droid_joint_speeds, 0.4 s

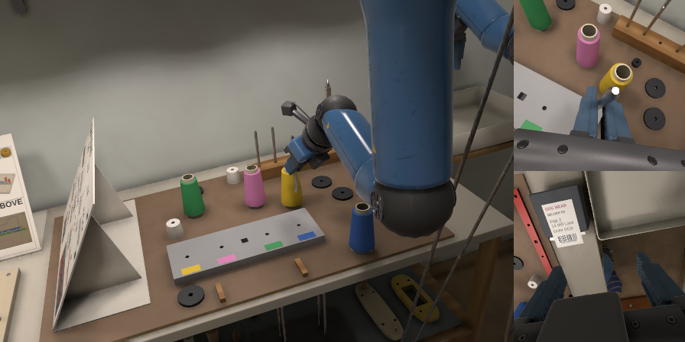R joints 4 26 88 0 -114 -4, 577 -251 272, 0 0 -100, 0 -100 0, 94. L joints -9 -20 113 -20 -58 -147, 444 224 167, 61 20 -76, 32 -95 1, 11. Torso joints 845. Base. Camera -410 529 694, 84 -21 -51, -30 -95 -10

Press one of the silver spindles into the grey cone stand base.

[0.00, 0.00, 0.00, 0.00, 0.00, 0.00, 0.00, 0.03, -0.20, -0.27, -0.17, 0.43, 0.25, 1.00, 0.000, 0.000, 0.000, 0.000]
